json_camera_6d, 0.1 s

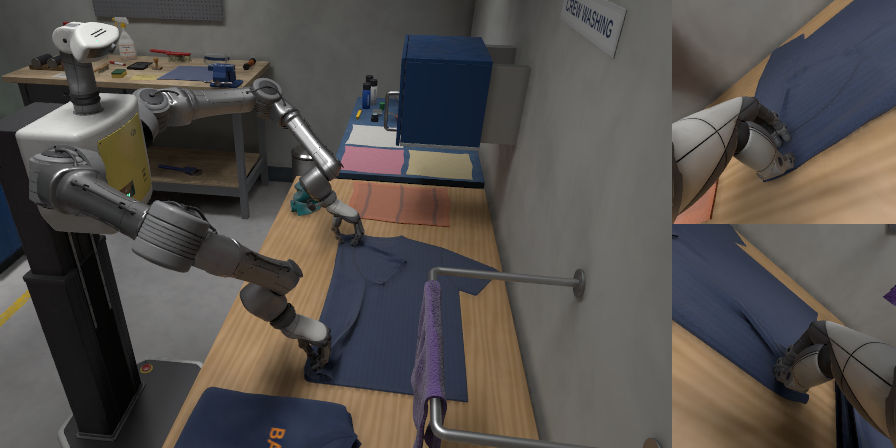R -49 329 1271, 4 86 50, 99 1 -11, 0, tips 18 49 133, 25 55 136, 5 46 132, -11 52 131. L 34 57 1734, 0 86 51, -99 -6 9, 18, tips 17 -38 132, 25 -71 134, 6 -72 134, -11 -70 131. Base. Camera 1749, 1 -86 -51
{"right": {"position": [-0.049, 0.329, 1.271], "rotation": [0.101, -0.507, 0.856, 0.994, 0.013, -0.110], "gripper": 0.000, "thumb": [0.018, 0.049, 0.133], "index": [0.025, 0.055, 0.136], "middle": [0.005, 0.046, 0.132], "ring": [-0.011, 0.052, 0.131]}, "left": {"position": [0.034, 0.057, 1.734], "rotation": [-0.104, 0.503, -0.858, -0.995, -0.056, 0.087], "gripper": 0.018, "thumb": [0.017, -0.038, 0.132], "index": [0.025, -0.071, 0.134], "middle": [0.006, -0.072, 0.134], "ring": [-0.011, -0.070, 0.131]}, "base": [0.000, 0.000, 0.000]}

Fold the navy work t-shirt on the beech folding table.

{"right": {"position": [-0.076, 0.327, 1.278], "rotation": [0.101, -0.507, 0.856, 0.994, 0.025, -0.102], "gripper": 0.000, "thumb": [0.022, 0.077, 0.118], "index": [0.020, 0.034, 0.126], "middle": [0.005, 0.043, 0.130], "ring": [-0.011, 0.052, 0.131]}, "left": {"position": [0.008, 0.053, 1.740], "rotation": [-0.104, 0.502, -0.858, -0.994, -0.061, 0.085], "gripper": 0.021, "thumb": [0.016, -0.034, 0.133], "index": [0.025, -0.072, 0.135], "middle": [0.006, -0.071, 0.134], "ring": [-0.011, -0.069, 0.131]}, "base": [0.000, 0.000, 0.000]}
